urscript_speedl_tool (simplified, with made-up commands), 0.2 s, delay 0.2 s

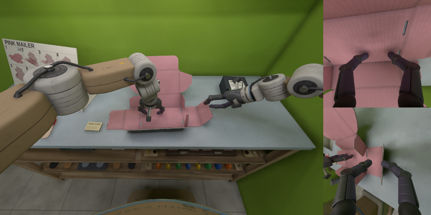R 219 447 392, -57 74 36, 80 59 5, 21, tips 0 -21 146, 0 17 144. L -47 512 396, 0 96 28, -100 0 1, 46, tips 0 34 146, 0 -29 146. Base. Head 0 50. Camera 531, 0 77 64, 100 0 0

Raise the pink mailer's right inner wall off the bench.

right: speedl(in_tool([-0.017, -0.004, 0.031, -0.54, -0.05, -0.25]), a=5)
right: rq_move(216)
right: set_thumb([0.000, 0.000, 0.000])
right: set_index([0.000, 0.064, 0.020])
left: speedl(in_tool([0.000, -0.003, 0.000, 0.00, 0.00, 0.00]), a=5)
left: rq_move(116)
left: set_thumb([0.000, 0.000, 0.000])
left: set_index([0.000, 0.000, 0.000])
set_base([0.000, 0.000, 0.00])
set_head([0.00, 0.00])
